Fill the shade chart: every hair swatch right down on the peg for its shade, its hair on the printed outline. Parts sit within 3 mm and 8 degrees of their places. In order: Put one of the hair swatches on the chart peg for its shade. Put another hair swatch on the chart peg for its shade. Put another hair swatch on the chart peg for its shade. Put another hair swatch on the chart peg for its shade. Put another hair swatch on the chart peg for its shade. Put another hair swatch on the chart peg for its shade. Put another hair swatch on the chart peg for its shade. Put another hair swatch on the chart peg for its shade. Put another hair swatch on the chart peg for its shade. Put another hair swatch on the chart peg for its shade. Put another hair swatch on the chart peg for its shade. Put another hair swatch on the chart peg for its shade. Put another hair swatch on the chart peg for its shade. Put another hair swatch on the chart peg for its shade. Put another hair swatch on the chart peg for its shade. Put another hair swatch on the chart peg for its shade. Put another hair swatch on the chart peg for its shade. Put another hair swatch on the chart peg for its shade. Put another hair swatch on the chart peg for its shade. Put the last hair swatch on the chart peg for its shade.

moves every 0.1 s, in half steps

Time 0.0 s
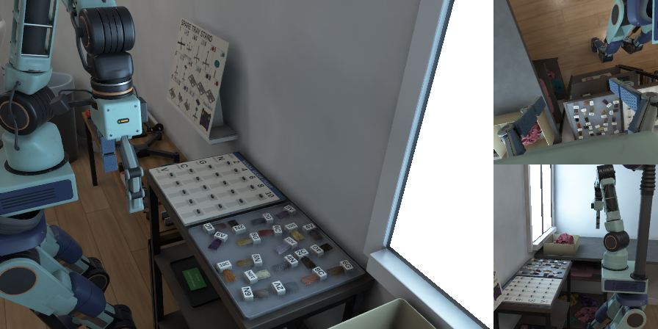C529 R451609422501600500449501586138e401520492

hold
B500499500
B500495500
B500491500
B501486499
B501481499
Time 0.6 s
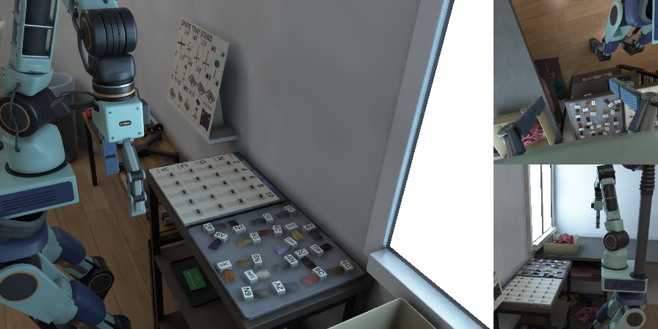C529 R452609419501600500449501586138e403520489

B501477499
B500474499
B500471499
B501468499
B501465499
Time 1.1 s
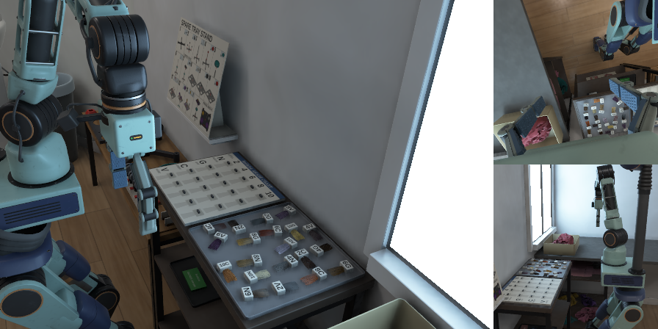C529 R460609406501600500450501586138e410520477

B501464499
B501463498
B501462498
B501462499
B501464499
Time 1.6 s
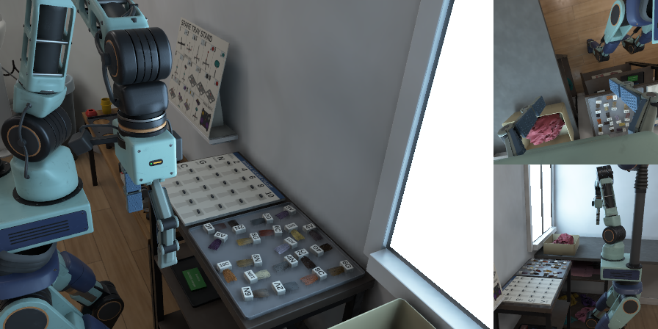C529 R470609388501600500450500587138e421520459

B501465498
B501467498
B501469499
B501472499
B501476499
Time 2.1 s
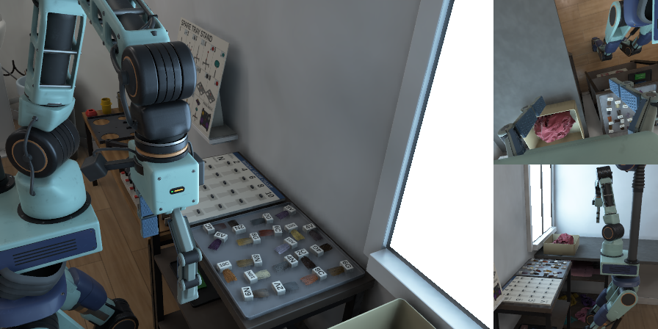C529 R479609373501600500451500587138e430520444

B501479499
B501484500
B500488500
B500493500
hold
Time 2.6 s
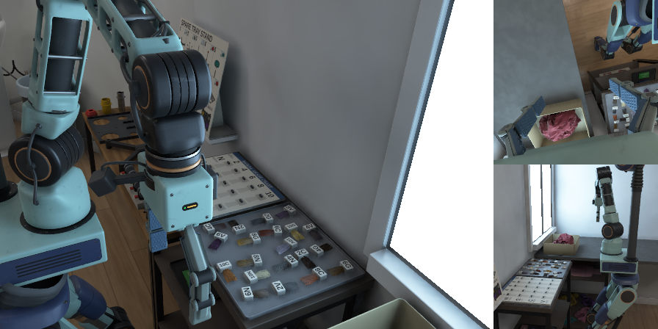C529 R483609366501600500451500587138e434520437

hold
hold
hold
hold
R513500513500500500460
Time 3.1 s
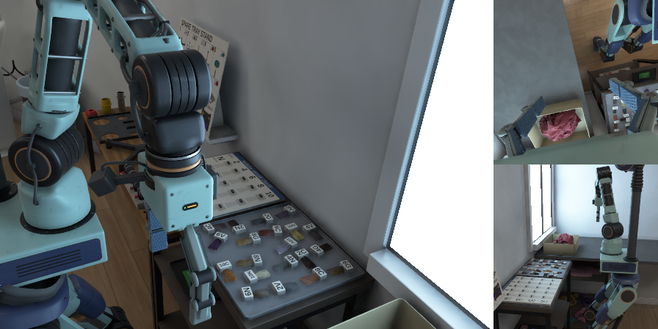C529 R483609366501600500451501587138e434520437

R528500527500500500460
R546500544500502500460
R559500562500502500460
R569500579500502500460
R572500593500502500460
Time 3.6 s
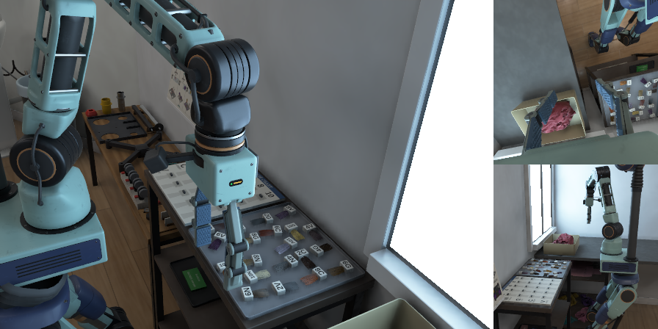C529 R498609383501600500452501588085e435519441

R571500602500502500460
R565502605500502500467
R560518605
R556538600502502501500
R554556596503504499500
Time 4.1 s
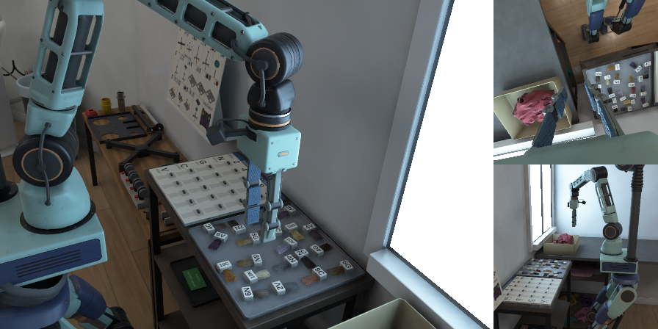C529 R514615411499600499454500589045e437520448

R551568592501504498500
R546578586
R543582580501502498500
R537588577e550528537
R534592575501502498500
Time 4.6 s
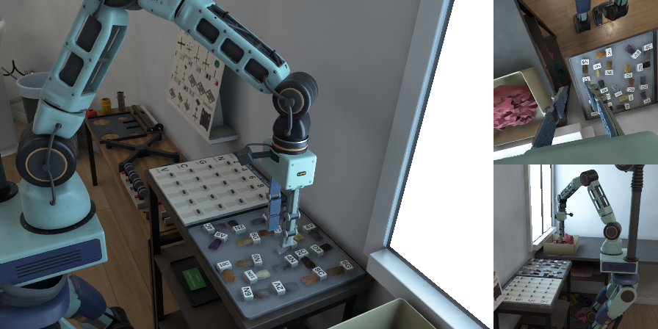C529 R525637434500600500456500590045e449526457

R530598570501504498500
R524602561
R515594544
R510582534501502498500
R505560519
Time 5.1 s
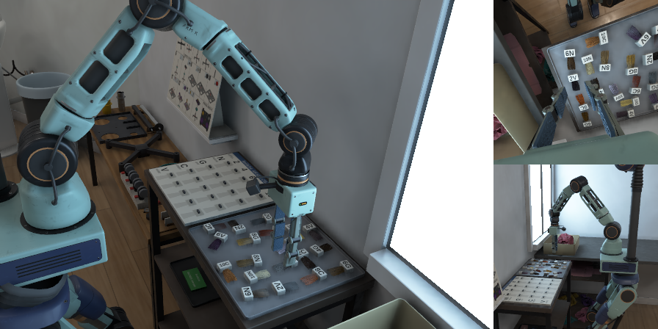C529 R529662447500600500459500591045e462536465

R502538508
R499516502
R499504497500500500500
hold
hold
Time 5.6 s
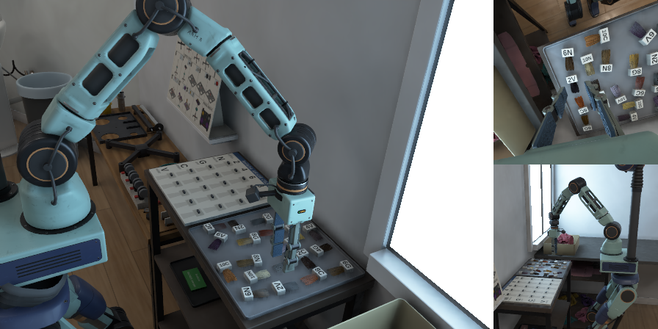C529 R529665448500600500459500591045e465538465

hold
R499516495500502500500
R497534489
R497544486500502500500
R499540490501502498500
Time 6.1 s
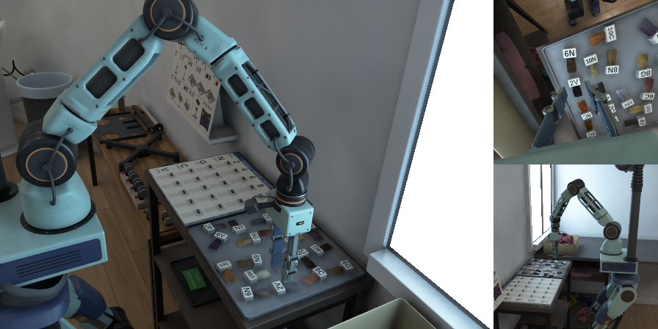C529 R529672445500600500460500592045e468540464

R498540492
R499540495500502500500
R498536496
R500526500
R500516500
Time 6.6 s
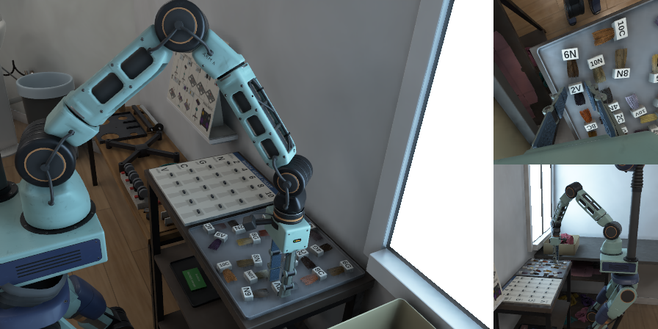C529 R529681444500600500461500592045e473545463

R500508500501500498460
R500504500501500498460
R500504500500500500460
R502502501500500500466
hold
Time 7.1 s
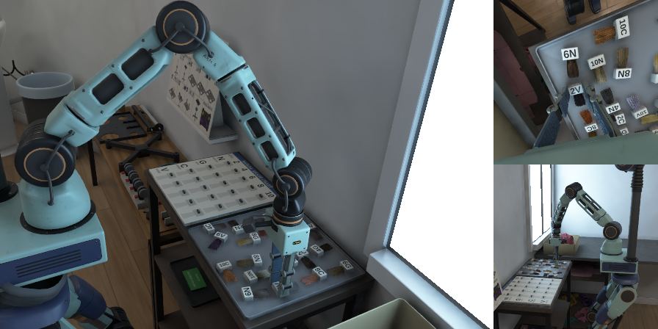C529 R529682444500600500461500592031e474546463

R500502500
hold
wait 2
R500482500
R499464502500498500500
R489458514500490500500
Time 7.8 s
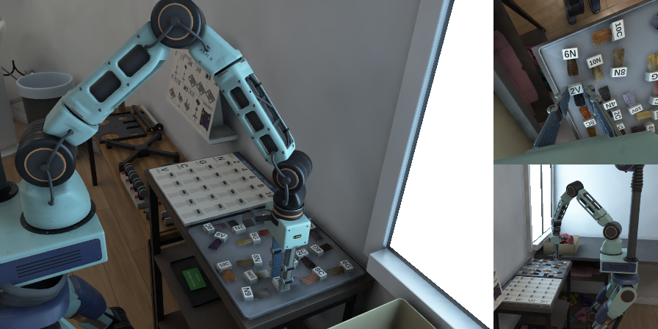C529 R528677445501600501460500592031e471543463

R478468531499476502500
R466478556499458502500e463472522
R454486575500444500500e459470524
R441492593500430500500
R434498605500420500500
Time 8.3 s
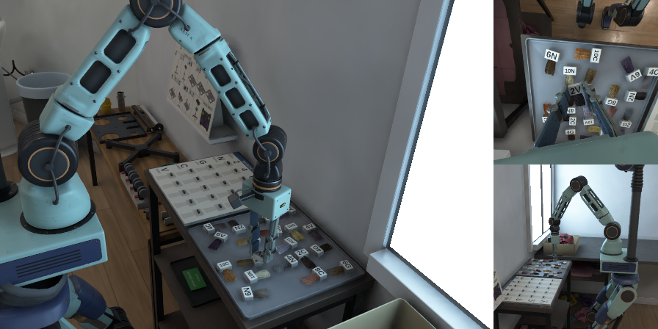C529 R516672464500600500421500561031e461535467

R431500610500418500500
R432500608499420502500
R430500612499416502500
R432500611502416501500
R430500612502416501500
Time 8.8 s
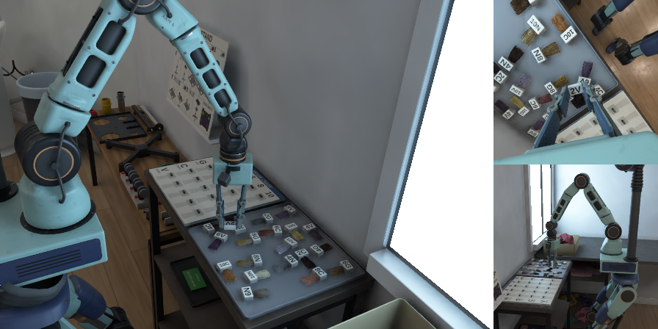C529 R496672493500600500401500486031e450530474

R431500610502418501500
R433500609502418501500
R432500611502416501500e477504538
R431500613500416500500e479508541
R431500610500420500500e486510538
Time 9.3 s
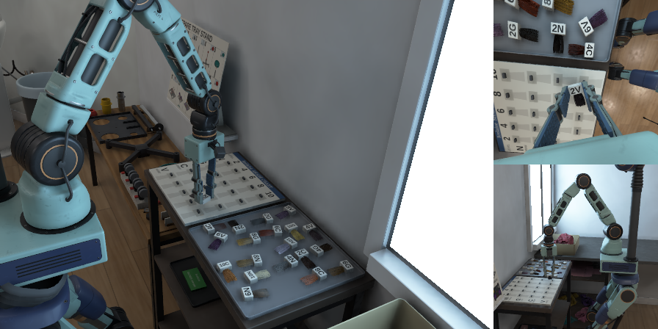C529 R476673523501600499440500420031e444531483

R433500609502420501500
R432500611502418501500
R431502613502416501500
R434502608502420501500
R441504597502426501500
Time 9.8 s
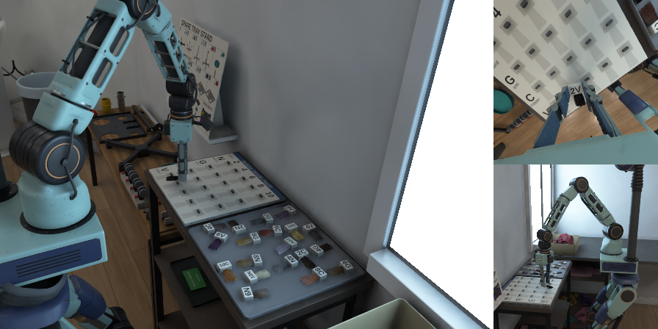C529 R457673552500600500513500401031e442536494

R448506585500436500500
R460508565503454499500
R472508546503468499500
R483508527502478501500
R492508514500488500500
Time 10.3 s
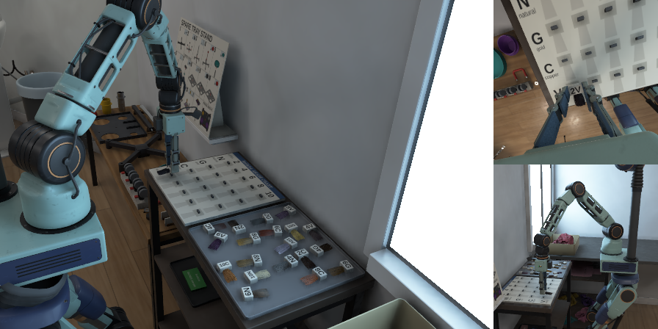C529 R448675566500600500546500411031e442543503

R497504505
hold
R500500500
hold
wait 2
R496508502
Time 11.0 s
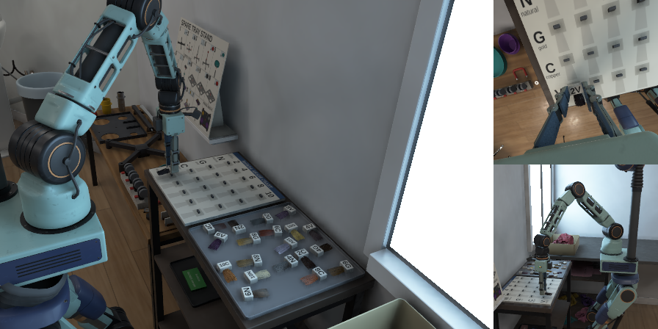C529 R448676566500600500547500412031e442543503

R495518504501500503500
R495520504e498510511
R499516502
R500512500
R502512501
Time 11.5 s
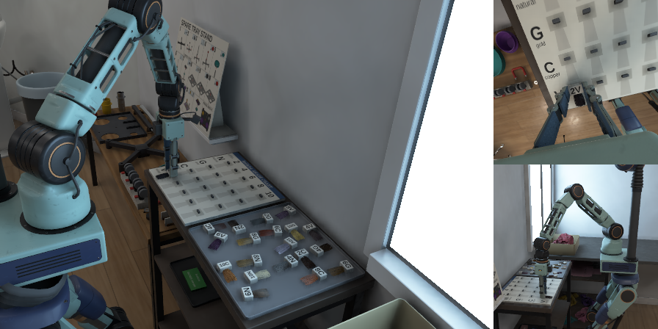C529 R447680567499600500547501412031e442546506

hold
R500504500
hold
hold
R500504500500500500511
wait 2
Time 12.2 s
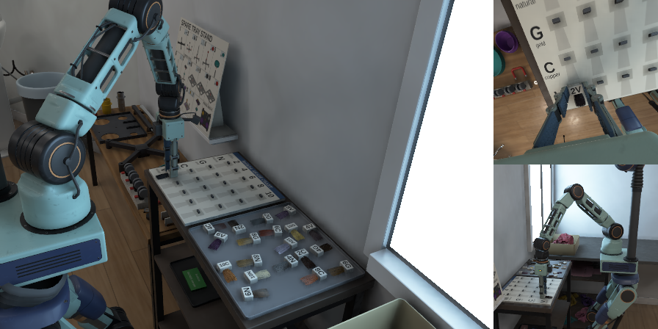C529 R447680567499600500547500412040e442546506

hold
R500490500
R500472500
R504468493500506500489
R511478478500514500500
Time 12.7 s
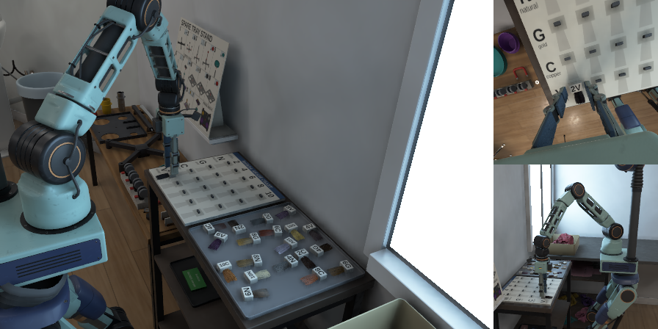C529 R447676566499600500546501411041e441544504

R522490457500526500500
R531494437500538500500
R541498417500550500500
R549500404500560500500
R553500394500566500500
